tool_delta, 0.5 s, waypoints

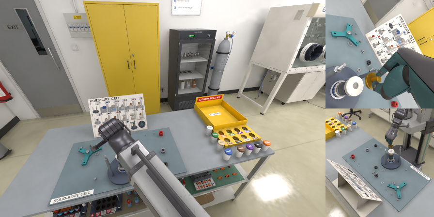R -234 524 438, 14 98 11, -59 -1 81, 0, tips 15 36 122, 16 60 122, 7 32 70, -8 29 64, -17 31 57. Base. Camera 757, 0 57 82, 100 0 0

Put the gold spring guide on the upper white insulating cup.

R516494545501500500500t502514495i501490497m500500501r500500498l501499502 B500500500
